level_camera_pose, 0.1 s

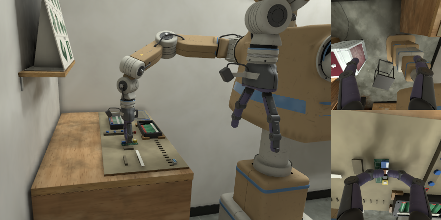R -138 398 1010, 0 100 0, -30 0 95, 6, tips 0 -12 130, 0 11 131. L 195 180 538, 0 100 0, -27 0 96, 126, tips 0 75 146, 0 -74 147. Base. Camera 413, 1 25 97, 100 -4 0
R465600503500600500470500595006t500500500i500500500 L549545385500600500473500596126t500500500i500500500 B500500500

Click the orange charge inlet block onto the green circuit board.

R466600503500600500470500595007t500498500i500503500
